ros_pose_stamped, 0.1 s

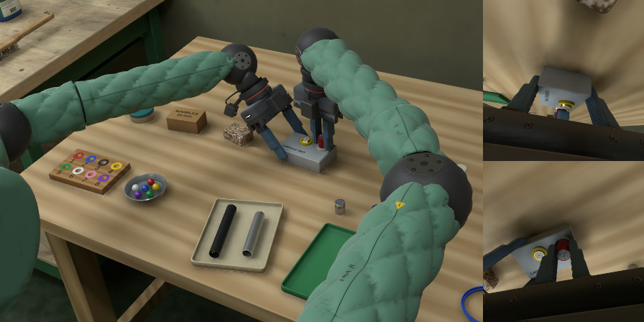R 964 157 54, 0 0 -100, -18 -98 0, 19. L 954 229 25, -2 -62 -79, 100 -2 0, 70. Camera -45 -472 900, 61 52 -60, 58 -81 -11
right_pose: {position: {x: 0.9644, y: 0.1572, z: 0.0542}, orientation: {x: 0.996, y: -0.089, z: -0.002, w: 0.002}}
right_gripper: {position: 0.0194}
left_pose: {position: {x: 0.9544, y: 0.2294, z: 0.0251}, orientation: {x: 0.677, y: 0.660, z: -0.234, w: 0.227}}
left_gripper: {position: 0.0698}

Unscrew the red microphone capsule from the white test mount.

right_pose: {position: {x: 0.9647, y: 0.1573, z: 0.0552}, orientation: {x: 0.989, y: 0.150, z: -0.002, w: -0.002}}
right_gripper: {position: 0.0144}
left_pose: {position: {x: 0.9545, y: 0.2293, z: 0.0250}, orientation: {x: 0.677, y: 0.661, z: -0.232, w: 0.226}}
left_gripper: {position: 0.0597}
